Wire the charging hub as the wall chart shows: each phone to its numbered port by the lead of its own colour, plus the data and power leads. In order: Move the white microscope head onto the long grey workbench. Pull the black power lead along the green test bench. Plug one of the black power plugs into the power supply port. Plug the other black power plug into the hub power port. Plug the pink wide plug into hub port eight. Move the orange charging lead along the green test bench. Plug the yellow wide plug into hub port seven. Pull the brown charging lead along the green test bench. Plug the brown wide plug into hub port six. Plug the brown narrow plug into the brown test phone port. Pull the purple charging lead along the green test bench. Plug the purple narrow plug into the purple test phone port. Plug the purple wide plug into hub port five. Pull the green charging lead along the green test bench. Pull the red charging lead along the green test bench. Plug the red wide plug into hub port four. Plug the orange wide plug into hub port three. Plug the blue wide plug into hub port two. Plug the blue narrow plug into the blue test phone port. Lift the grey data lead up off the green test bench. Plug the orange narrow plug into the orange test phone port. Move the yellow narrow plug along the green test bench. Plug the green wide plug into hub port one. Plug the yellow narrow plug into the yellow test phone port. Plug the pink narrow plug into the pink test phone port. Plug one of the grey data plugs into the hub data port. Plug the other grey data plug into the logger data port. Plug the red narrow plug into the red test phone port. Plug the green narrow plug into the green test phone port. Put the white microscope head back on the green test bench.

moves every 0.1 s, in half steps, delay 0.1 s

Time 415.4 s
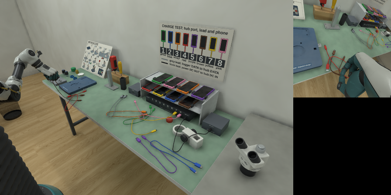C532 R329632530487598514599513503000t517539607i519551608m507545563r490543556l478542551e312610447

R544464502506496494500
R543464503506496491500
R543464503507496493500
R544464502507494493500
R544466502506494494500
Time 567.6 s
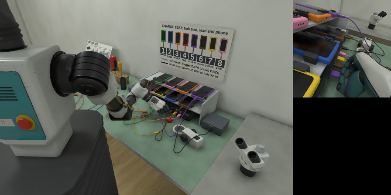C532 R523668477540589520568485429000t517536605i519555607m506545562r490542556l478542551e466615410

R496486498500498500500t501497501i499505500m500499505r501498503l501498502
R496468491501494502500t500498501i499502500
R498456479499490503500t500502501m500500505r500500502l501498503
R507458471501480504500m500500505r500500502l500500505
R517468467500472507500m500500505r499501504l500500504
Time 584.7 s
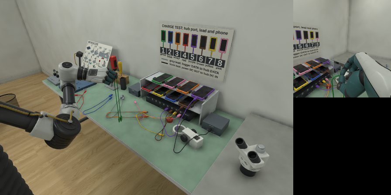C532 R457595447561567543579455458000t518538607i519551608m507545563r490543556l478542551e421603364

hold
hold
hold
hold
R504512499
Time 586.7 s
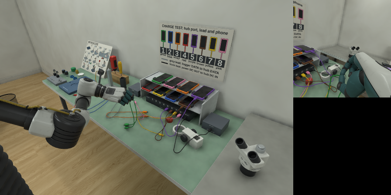C532 R477619431559577522576455453000t518538607i519551608m507545563r490543556l478542551e433590352

R536544460481510511500
R537544458487508509500
R537544458
R534544458
R534546458499500503500
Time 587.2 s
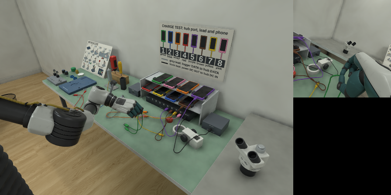C532 R487632420555583509576455454000t518538607i519551608m507545563r490543556l478542551e435585350

R536546460501500504500
R538546460501502509500
R538546460503502515500t501507496i502492495
R537544461502502518500i501494496
R536544460503502519500i502493495
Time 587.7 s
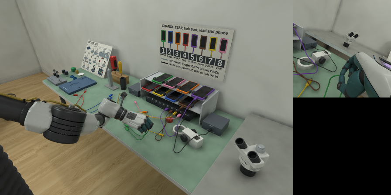C532 R498646409547588509579462452000t518538607i519551608m507545563r490543556l478542551e438579346

R537546458503504519500t501509495i502492494
R538544460502504518500t501510495i502491494
R537544461502502518500t501511494i502490493
R535542462504500517500t501512493i502489492
R530538466506500516500
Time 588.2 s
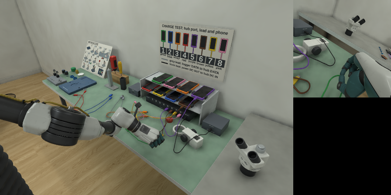C532 R508660398532594511583478449000t518539607i520551608m507545563r490543556l478542551e438579344

R525532469506500516500
R521526474507500514500
R519524475510500515500
R519522478510500515500
R517520479509500513500i502489492
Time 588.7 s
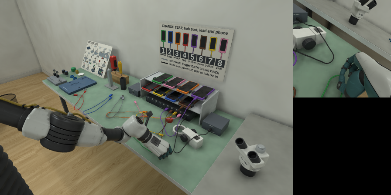C532 R515670391517597518585494448000t518539607i520551608m507545563r490543556l478542551e436584343

R507510488t500506496i500495495m500499503r500499502l500499501
R499498496501500502500t500497499i499507498m500499506r500498506l501499503
Rt500489501i498515500m500498508r500499506l501498507
Rt500487502i498515500m500500508r500498507l500499505
Rt500491502i499509501r500499505
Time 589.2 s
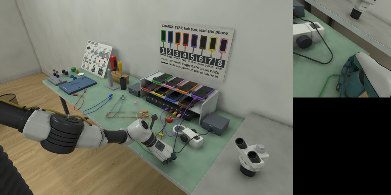C532 R517673389512597521586501448005t518532607i518561607m507543570r490541562l479540556e435586344

Rt500497499m500501503r500499503l500500502
hold
Rr500500501
Rl500500501
R497492499
R497478499
R497462502497500502500
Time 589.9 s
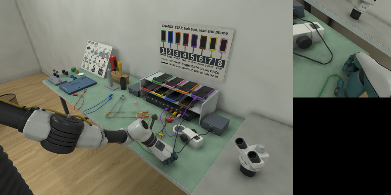C532 R517672389512597521586500448013t518527606i517567608m507544574r490540566l478540559e435586344

R496454508487500506500
R496450512477500513500
R496450515472500516500
R494456516475500517500
R491474508483500511500
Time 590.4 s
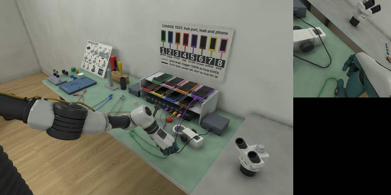C532 R517661392503600505586500448013t518527606i517567608m507544574r490540566l478540559e438579349

hold
hold
hold
hold
hold
R494492499
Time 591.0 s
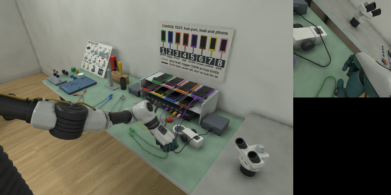C532 R516660392500600500586500448013t518527606i517567608m507544574r490540566l478540559e437581353

R493490497
hold
hold
hold
R474488519500496500500t500505500i500495500
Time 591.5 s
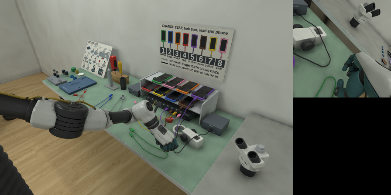C532 R516659392500600500586500448013t518527606i517567608m507544574r490540566l478540559e437580352

R452484539500490500500
R431488558500484500500l501499501
R417496567502482499500t500499500
R411496571502480499500t500502499i501496498m500500499r500500498l501500499
R408496568503478501500t500499499i500498499m499500500r500500499l500500499
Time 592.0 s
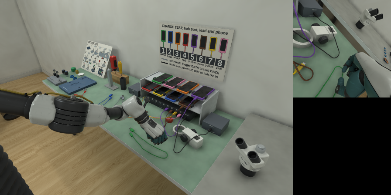C532 R503658404501600500591500457007t518531606i518562608m507544574r490540566l479539560e439575351

R407496566504476499500t500503498i501495498m500500498r500500498l500500498
R407496566504474499500t500500501i500502501m500500501r500500501l500500501
R406494565506474501500
R406494565506474501500
R407494562506474498500
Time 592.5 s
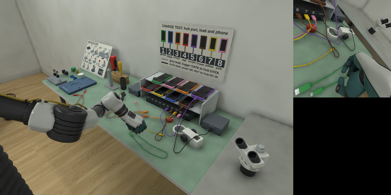C532 R479658422501600504598500479005t518533606i518561607m506544574r490540566l479539559e436583350

R405494563506474498500
R405494563506474501500
R407494562506472501500
R405496563504472499500
R405498563503474501500
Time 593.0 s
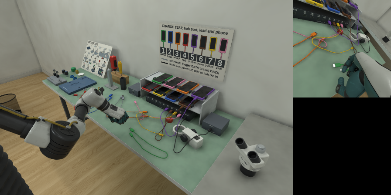C532 R454657439500600509600500504005t518532606i518562608m506544574r490540566l479539560e423603353

R403498564504472502500
R407498562503472501500
R406500560503474501500
R406500560503474501500
R407500559503472501500
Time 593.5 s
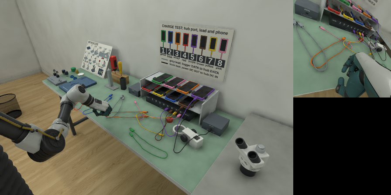C532 R428657457497599510596500529005t518532606i518562608m506544574r490540566l479539560e400620364

R407498562503472501500
R406498560503474501500
R404498561504474502500
R405498559504474502500
R406498558504474502500
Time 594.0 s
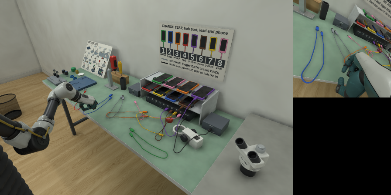C532 R403657474493599511586500552005t518532606i518562608m506544574r490540566l479539560e378625376

R406500558504472502500
R408504557504474502500
R423514547504480502500
R445522532504484502500
R471516514
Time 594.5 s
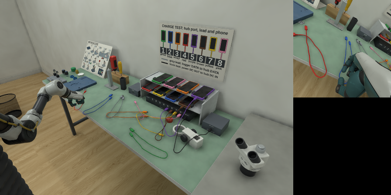C532 R379659489489599511571500570005t518532606i518562608m506544574r490540566l479539560e361622386

R492502503501498502500
hold
hold
hold
hold
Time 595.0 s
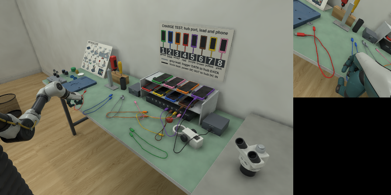C532 R375662491487599512569500573005t518532606i518562608m506544574r490540566l479539560e359622387

R499498498
R501498497
R501498497
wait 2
R487510506500496500500t500501500i500499500
R478524514500492500500
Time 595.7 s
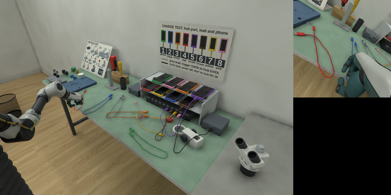C532 R375662491487598512569500573005t518532606i518562608m506544574r490540566l479539560e359622387

R472532519500492500500
R471536517502492499500
R479534512502494499500
R491530504
R497520499
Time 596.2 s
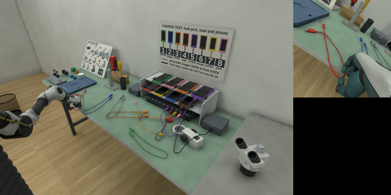C532 R369671496487599511563500577004t518533606i518561608m506544574r490540566l479539560e356620391

R499512498
R499504498
hold
hold
Rt500504500i500495500
hold
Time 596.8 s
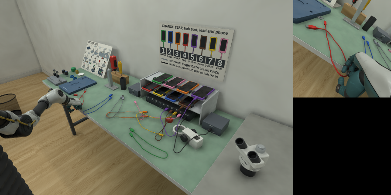C532 R369675496487599511563500577004t518533606i518561608m506544574r490540566l479539560e356619391

Ri501495500
Rt500502500i501495500
Ri501495500
Rt500502500i500496500
Rt499504500i500495499
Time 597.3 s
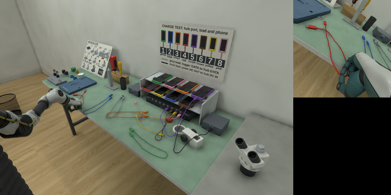C532 R369675496487599511563500577000t518538607i519553608m506544574r490540566l479539560e356619391

R499488498t500504500
R497476499502500503500t500505499
R498466504511502512500t500504497i501496497
R499458510519504521500t501508495i502492494m500500497r500500497l500500498
R498448516521504524500t502512492i503488491l501500497
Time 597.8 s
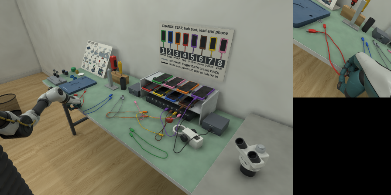C532 R369671496483597514564500577000t517539608i519552609m506544574r490540566l479539560e357620390

R496440522520502523500m500500497r500500497
R494436531514502517500m500500497r500500497l501501497
R494436535509502511500m500500497r500500497
R492434539506500506500m500500497r500500497l500500498
R492436539503500505500m500500497r500500497l500500498
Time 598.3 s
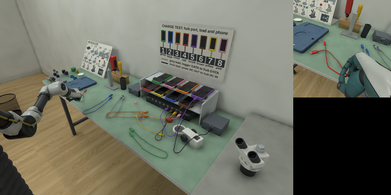C532 R367656504467590529566500575000t518539607i519551608m507544569r490540561l479540555e360619391

R493438540502500503500m500500497l500500498
R496438541504502502500m500500497r500501497l500501498
R496440544505502504500m500500497l500501498
R494442545506502506500
R493442548507502507500m500501498r499501499l500501499
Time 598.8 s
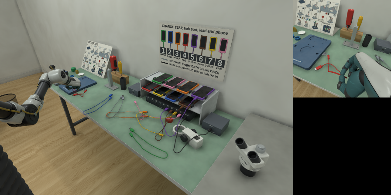C532 R366640516464587532566500575000t518539607i519551608m507544565r490541557l479541552e359611402

R495444547508502509500
R495444547508504509500r500502499
R494444545507504507500
R494442545508504509500
R497442545510504508500
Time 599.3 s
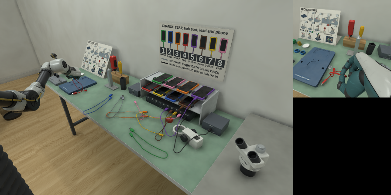C532 R365626530458582539568500573000t518539607i519551608m507545563r490542556l478542551e359600413

R500442543510504508500
R501438540510504508500
R502436535507506507500
R506432527505508504500
R512428518504508502500
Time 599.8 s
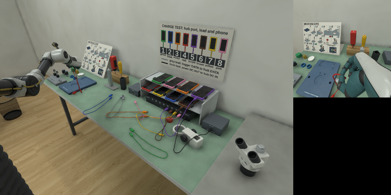C532 R365611542454575547571500570000t518539607i519551608m507545563r490543556l478542551e359586422

R516428509501506502500
R517434501500504500500
R516442494
R508466494
hold
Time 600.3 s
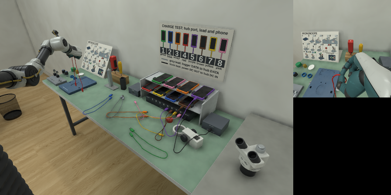C532 R369594545455574550575500567000t518539607i519551608m507545563r490543556l478542551e360577426

R498496497
hold
hold
hold
hold
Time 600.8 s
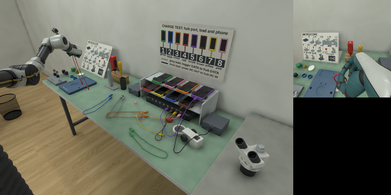C532 R369593545455574550574500567000t518539607i519551608m507545563r490543556l478542551e360576426

hold
hold
hold
hold
hold
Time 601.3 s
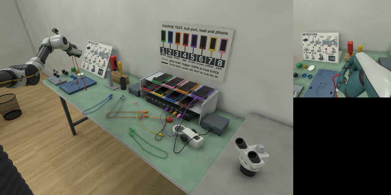C532 R369593545455574550574500567000t518539607i519551608m507545563r490543556l478542551e360576426

hold
hold
hold
hold
hold
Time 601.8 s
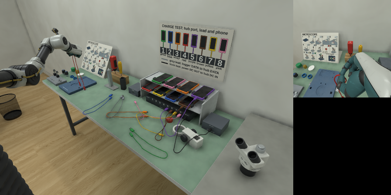C532 R369593545455574550574500567000t518539607i519551608m507545563r490543556l478542551e360576426

hold
hold
hold
hold
hold
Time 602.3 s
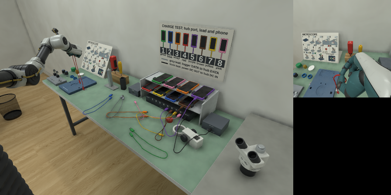C532 R369593545455574550574500567000t518539607i519551608m507545563r490543556l478542551e360576426

hold
hold
hold
hold
hold
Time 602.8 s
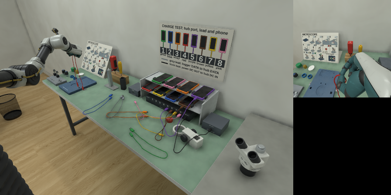C532 R369593545455574550574500567000t518539607i519551608m507545563r490543556l478542551e360576426

hold
hold
R506496494
R512494489499502498500
R524494486498502497500
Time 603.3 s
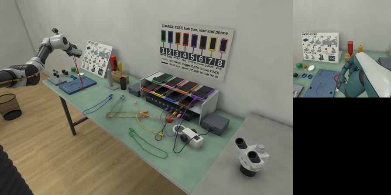C532 R370593545455574550574500567000t518539607i519551608m507545563r490543556l478542551e360576426

R532494483498502497500
R542494480496502498500
R548494475495502496500
R559494473495504496500
R565494468495504496500
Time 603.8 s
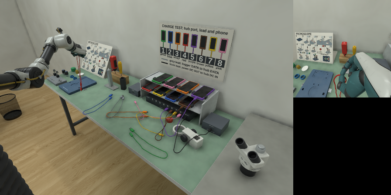C532 R380592541459577548576500565000t518539607i519551608m507545563r490543556l478542551e366579425

R577494463495504496500
R586496460495504496500
R590494459495504496500
R589496457495504496500
R588496458498504497500
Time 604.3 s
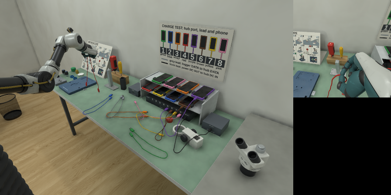C532 R402592532463581546578500562000t518539607i519551608m507545563r490543556l478542551e378583421

R586498460499506498500
R589498460499506498500
R589502457499506498500
R588502458
R588504458500504500500
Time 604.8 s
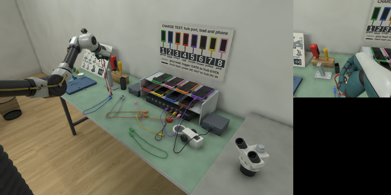C532 R427593521467582547581500558000t518539607i519551608m507545563r490543556l478542551e394585414

R584504461500506500500
R581506463500506500500
R575508465500504500500
R570510468500504500500
R560508472
